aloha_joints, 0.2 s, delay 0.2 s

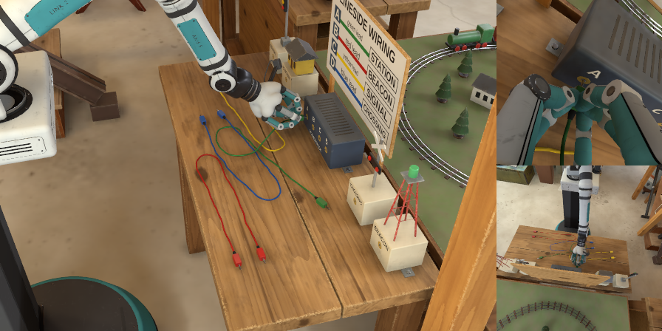R joints -14 58 97 30 -28 94, 769 113 49, 78 -5 -62, -27 -93 -26, 6, tips 0 -11 141, 4 -2 138, 6 7 140, -3 13 142, -11 -10 142. Torso joints 753. Base. Camera 293 -1124 997, 20 73 -65, 96 -27 0
[-0.240, 1.006, 1.695, 0.522, -0.495, 1.634, 0.04, 0.000, -0.011, 0.141, 0.004, -0.002, 0.138, 0.006, 0.007, 0.140, -0.003, 0.013, 0.142, -0.011, -0.010, 0.142, 0.753, 0.000, 0.000, 0.000]

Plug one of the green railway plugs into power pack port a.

[-0.254, 1.084, 1.729, 0.396, -0.812, 1.777, 0.07, 0.000, 0.006, 0.128, -0.016, 0.005, 0.119, -0.010, -0.014, 0.118, 0.010, -0.014, 0.117, 0.016, 0.007, 0.117, 0.753, 0.000, 0.000, 0.000]
